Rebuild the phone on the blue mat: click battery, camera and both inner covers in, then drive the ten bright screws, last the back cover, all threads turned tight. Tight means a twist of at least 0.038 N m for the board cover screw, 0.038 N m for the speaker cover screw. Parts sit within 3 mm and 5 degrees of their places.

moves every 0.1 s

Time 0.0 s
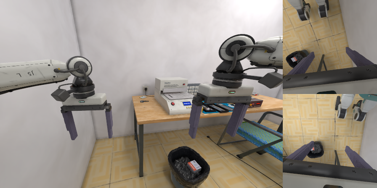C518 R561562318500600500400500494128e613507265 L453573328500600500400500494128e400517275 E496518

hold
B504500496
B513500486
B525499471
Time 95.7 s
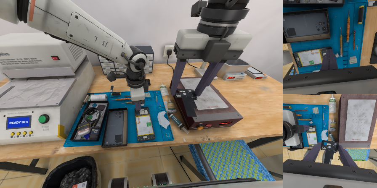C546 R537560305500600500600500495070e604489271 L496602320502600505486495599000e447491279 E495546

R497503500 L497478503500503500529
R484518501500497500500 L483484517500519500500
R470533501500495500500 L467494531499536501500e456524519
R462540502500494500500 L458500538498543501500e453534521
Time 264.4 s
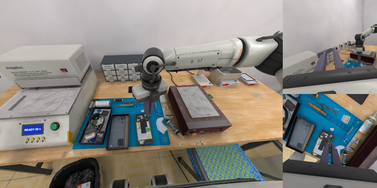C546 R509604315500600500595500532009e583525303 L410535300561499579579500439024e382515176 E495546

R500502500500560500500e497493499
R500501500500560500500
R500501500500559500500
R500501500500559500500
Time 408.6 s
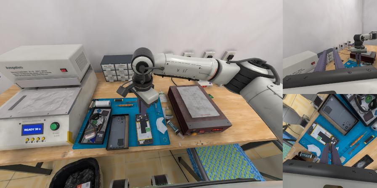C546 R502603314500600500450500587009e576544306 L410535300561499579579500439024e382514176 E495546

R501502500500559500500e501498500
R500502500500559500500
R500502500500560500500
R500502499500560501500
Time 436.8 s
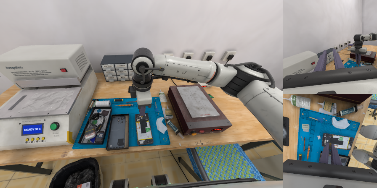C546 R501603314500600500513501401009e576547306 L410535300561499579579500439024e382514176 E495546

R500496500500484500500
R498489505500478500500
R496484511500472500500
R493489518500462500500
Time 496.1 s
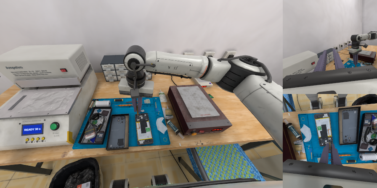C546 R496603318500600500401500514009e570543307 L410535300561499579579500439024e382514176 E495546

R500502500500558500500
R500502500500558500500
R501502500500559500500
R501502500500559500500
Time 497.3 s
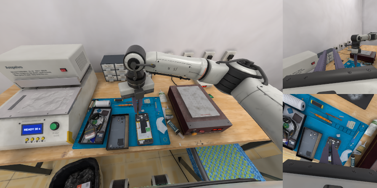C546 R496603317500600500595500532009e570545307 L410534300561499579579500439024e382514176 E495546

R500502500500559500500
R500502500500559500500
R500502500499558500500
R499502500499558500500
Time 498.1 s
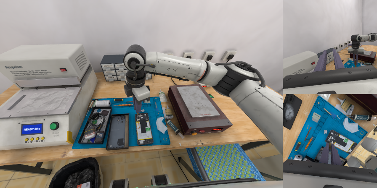C546 R496603318499600500546501411009e570547307 L410534300561499579579500439024e383514176 E495546

hold
R500500500
R500499501500495500500
R499498501500475500500
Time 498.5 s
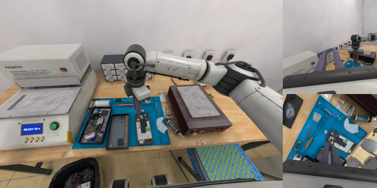C546 R496602318500600500553500415009e569547307 L410534300561499579579500439024e383514176 E495546

R499499500500453500500
R500500500500443500500
R501500500500442500500
R501500500500442500500
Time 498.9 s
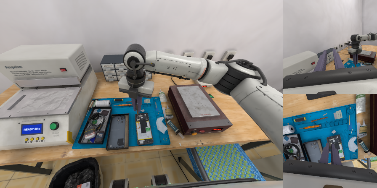C546 R496602318500600500599500483009e569546307 L410534300561499579579500439024e383514176 E495546

R500500500500442500500
R500500500500442500500
R500500500500441500500
R501500500500441500500
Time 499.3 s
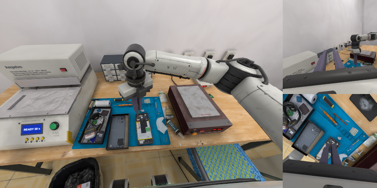C546 R496602318500600500575500566009e569545307 L410534300561499579579500439024e383514176 E495546

R501500500500442500500
R500500501500442500500
R500500501500441500500
R500500500500441500500
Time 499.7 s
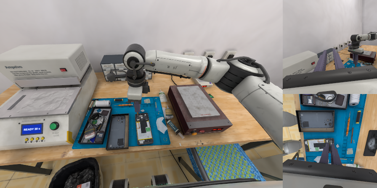C546 R496602318500600500495500600009e570544307 L410534300561499579579500439024e383514176 E495546

R500500500500442500500
R500500500500442500500
R500500500500442500500
R500500500500442500500
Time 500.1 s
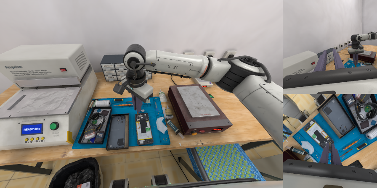C546 R496602318500600500420500560009e570543307 L410534300561499579579500439024e383514176 E495546

R500500501500441500500
R499500500500441500500
R499500500500442499500
R499499500500442499500
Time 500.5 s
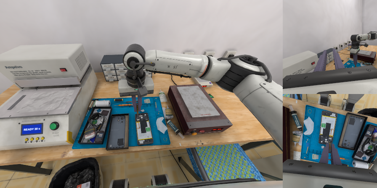C546 R496602318500600500403500475009e570543307 L410534300561499579579500439024e383514176 E495546

R500500500500446500500
R500502499500466500500
R501503499500492500500
R500502499500523500500
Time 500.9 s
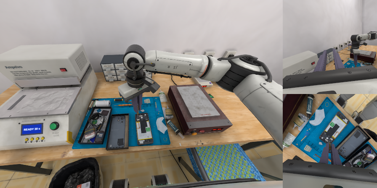C546 R496603318500600501417500444009e570543307 L410534300561499579579500439024e383514176 E495546

R501502500500547500500
R501502500500557500500
R501502500500559500500
R500502500499560500500
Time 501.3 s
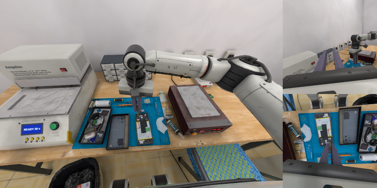C546 R496603318500600501401500513009e570543307 L410534300561499579579500439024e383514176 E495546

R500502500499560500500
R501502500500559500500
R501502500500559500500
R501502500500560500500
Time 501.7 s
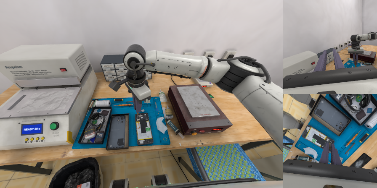C546 R496603318500600500448500585009e570544307 L410534300561499579579500439024e383514176 E495546

R501502500500560500500
R501502499500560500500
R500502499500560500500
R500502500500560500500
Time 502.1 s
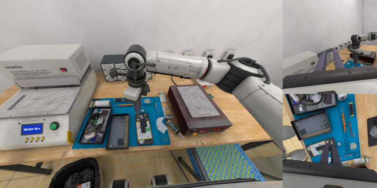C546 R496603318500600500544500590009e570544307 L410534300561499579579500439024e383514176 E495546

R500502500500560500500
R500502500499560500500
R500502500499559500500e500508499
R500502499500559500500
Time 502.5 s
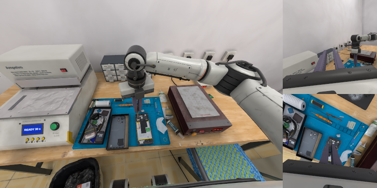C546 R496604318499600500597501523009e570547307 L410535300561499579579500439024e382514176 E495546

R500502499500560499500
R500502500499560499500
R500502500499560500500
R500502500500560500500
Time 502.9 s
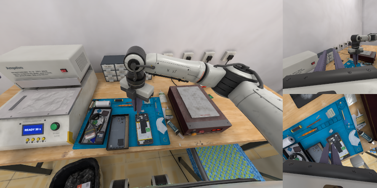C546 R496604318499600500579501438009e569549307 L410535300561499579579500439024e382514176 E495546

R500502500500555500500
R500502500500535500500
hold
hold
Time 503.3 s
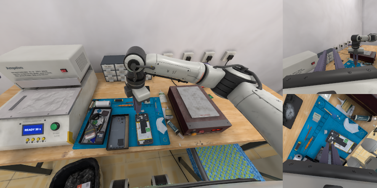C546 R496604318499600501547501412009e569550307 L410535300561499579579500439024e382514176 E495546

hold
R500500500499501500500
R500498500499497500500
R499498500500476500500
R500499500501454500500
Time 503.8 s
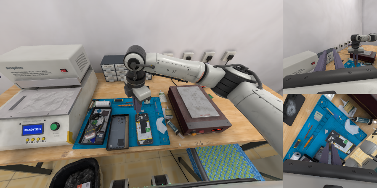C546 R496603317499600500560500420009e569549307 L410535300561499579579500439024e382514176 E495546

R500500500500444500500
R500500500500442500500
R500500500500442500500
R501500500500441500500
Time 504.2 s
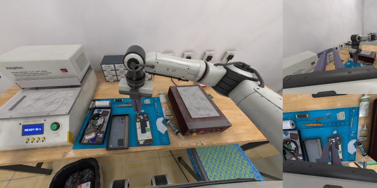C546 R496603317500600500600500494009e569548307 L410535300561499579579500439024e382514176 E495546

R501500501500441500500
R500500501500442500500
R500500500500442500500
R500500500500442500500
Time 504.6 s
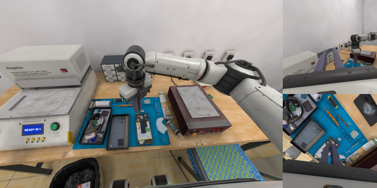C546 R496603318500600500575500566009e569546307 L410535300561499579579500439024e382514176 E495546

R501500500500442500500
R501500500500441500500
R500500500500441500500
R500500501500442500500
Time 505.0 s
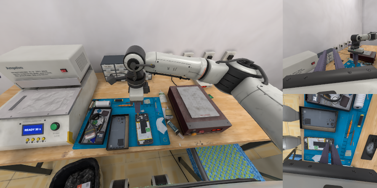C546 R496603318500600500484500599009e570545307 L410535300561499579579500439024e382514176 E495546

R499500501499442500500
R500500500499442500500
R500500500500441500500
R500500500500441500500
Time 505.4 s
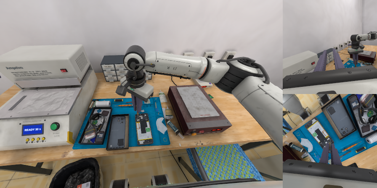C546 R496603318500600500413500550009e570544307 L410535300561499579579500439024e382514176 E495546

R500500500500442500500
R499500500500442500500
R499500500500442500500
R499500500500446500500
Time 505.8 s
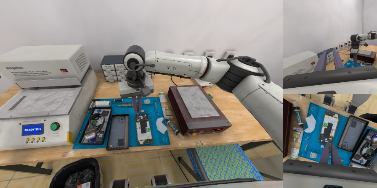C546 R496603318500600500403500475009e570543307 L410535300561499579579500439024e382514176 E495546

R500501500500466500500
R501503499500492500500
R501502499500523500500
R501502500500547500500
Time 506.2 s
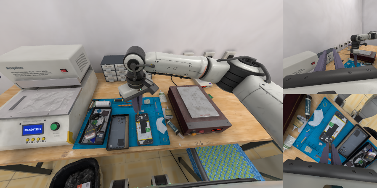C546 R496604318500600500417500444009e570543307 L410535300561499579579500439024e382514176 E495546

R501502500500557500500
R501502500500559500500
R500502500500559500500
R500502500500559500500
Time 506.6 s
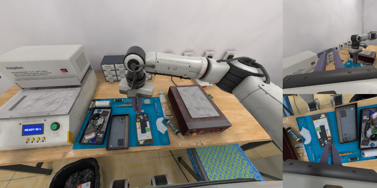C546 R496604318500600500406500535009e570544307 L410535300561499579579500439024e382514176 E495546

R501502500500559500500
R501502500500559500500
R501502500500559500500
R501502499500559500500
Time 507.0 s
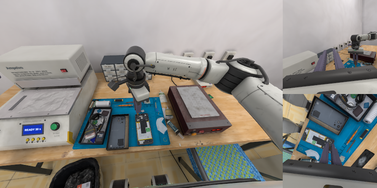C546 R496604318500600500468500595009e570545307 L410535300561499579579500439024e382514176 E495546

R501502499500560500500
R500502500499560500500
R500502500499559500500
R500502499500559500500
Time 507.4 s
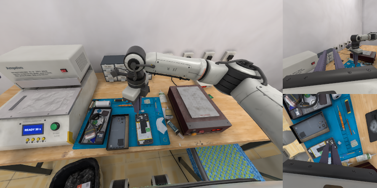C546 R496604318500600499554500584009e570546307 L410535300561499579579500439024e382514176 E495546

R500502499500559500500
R500502499500559500500
R500502500500559500500e498507500
R500502500500559500500
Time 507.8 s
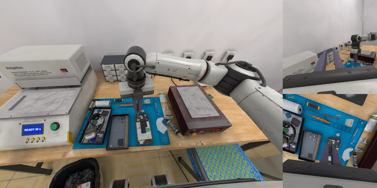C546 R496603317500600500599500511009e570547307 L410535300561499579579500439024e382514176 E495546

R500501500499560500500
R500502500499560500500
R500502500500559500500
R500501500500555500500
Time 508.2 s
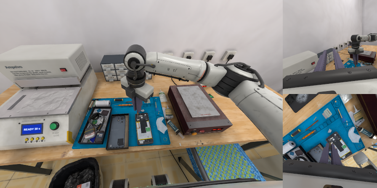C546 R496603318499600500571501429009e569548307 L410534300561499579579500439024e383514176 E495546

R500501500500534500500
R500502500500512499500
hold
hold
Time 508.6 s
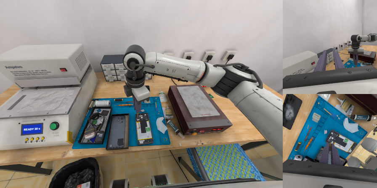C546 R496603318500600501546501411009e569549307 L410534300561499579579500439024e383514176 E495546

R500500500
R500499501499495500500
R500498501499475500500
R500498500500453500500
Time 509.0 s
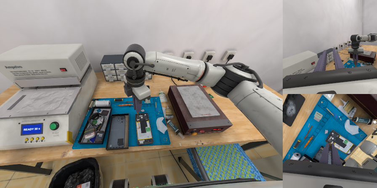C546 R496602318500600500553500415009e569548307 L410534300561499579579500439024e383514176 E495546

R500500499501443501500
R500500500500442501500
R500500500500442500500
R500500500500442500500
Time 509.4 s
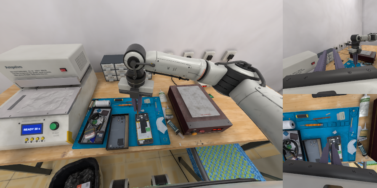C546 R496602318500600500600500494009e569547307 L410534300561499579579500439024e383514176 E495546

R500500500500442500500
R501500501500442500500
R501500500500441500500
R500500500500441500500
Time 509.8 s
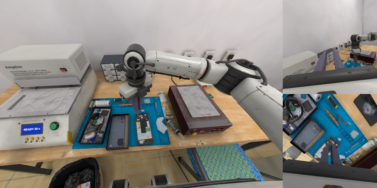C546 R496602318500600500567500574009e570546307 L410534300561499579579500439024e383514176 E495546

R500500500500442500500
R500500500500442500500
R500500501500441500500
R500500501500441500500
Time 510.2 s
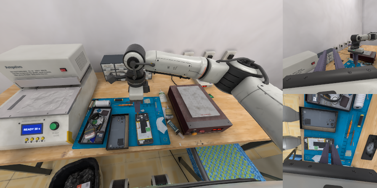C546 R496602318500600500484500599009e570545307 L410534300561499579579500439024e383514176 E495546

R500500500500442500500
R500500500500442500500
R500500500500442500500
R500500500500442500500
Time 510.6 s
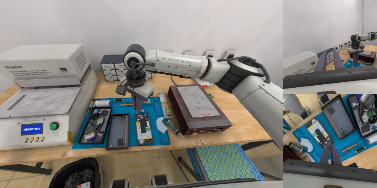C546 R496602318500600500414500550009e570544307 L410534300561499579579500439024e383514176 E495546

R500500500500441500500
R499500500500441500500
R499500500500442499500
R500500500500446499500
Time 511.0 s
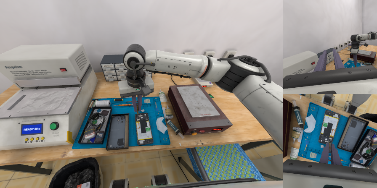C546 R496602318500600500407500464009e570543307 L410534300561499579579500439024e383514176 E495546

R500501500500466500500
R501502499500492500500
R501502499500523500500
R501502500500547500500
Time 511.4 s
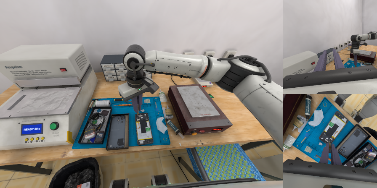C546 R496603318500600500413500451009e570543307 L410534300561499579579500439024e383514176 E495546

R500502500500557500500
R500502500500559500500
R501502500500559500500
R501502500500559500500
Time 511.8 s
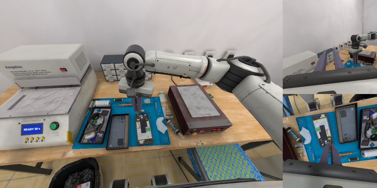C546 R496603318500600500406500535009e570544307 L410534300561499579579500439024e383514176 E495546

R501502500500559500500
R500502500500559500500
R500502500500559500500
R500502500500560500500
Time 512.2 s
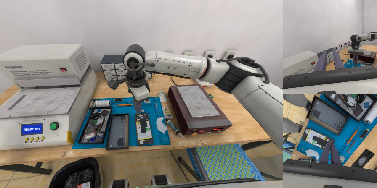C546 R496603318501600500468500595009e570544307 L410534300561499579579500439024e383514176 E495546

R500502500500560501500
R500502499500559501500
R500502499500559500500
R500502500500559500500e499508499
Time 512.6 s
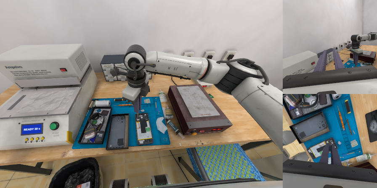C546 R496603318500600500554500584009e570545307 L410534300561499579579500439024e383514176 E495546

R500502500500559500500
R500502500499559500500
R500502499499559500500
R500502499500560500500
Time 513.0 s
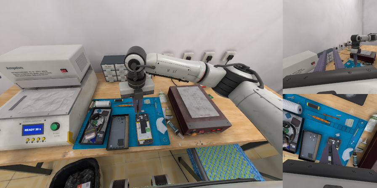C546 R496604318499600500599501511009e570549307 L410535300561499579579500439024e382514176 E495546

R499502499500560500500
R499502500499559500500e498495501
R499502500499559500500e501491501
R500502500499555500500
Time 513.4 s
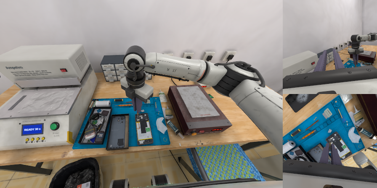C546 R496603318500600500571500430009e570547307 L410535300561499579579500439024e382514176 E495546

R500502500500535500500
hold
hold
hold
R500500500
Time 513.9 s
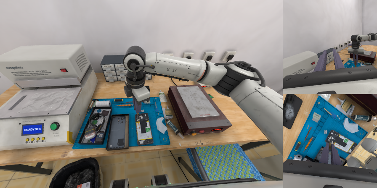C546 R496603318500600500547501412009e569547307 L410535300561499579579500439024e382514176 E495546

R499499500500497500500
R499498500500476500500
R500499500500453500500
R501500500500444500500
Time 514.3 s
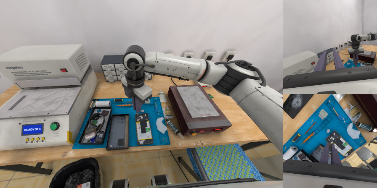C546 R496603317500600500575500434009e569546307 L410535300561499579579500439024e382514176 E495546

R501500500500442500500
R500500500500441500500
R500500500500442500500
R500500500500442500500
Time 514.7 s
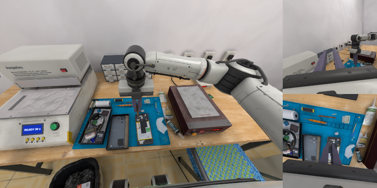C546 R496603317500600500599500517009e570545307 L410535300561499579579500439024e382514176 E495546

R501500501500441500500
R501500501500441500500
R500500501500442500500
R500500500500442500500
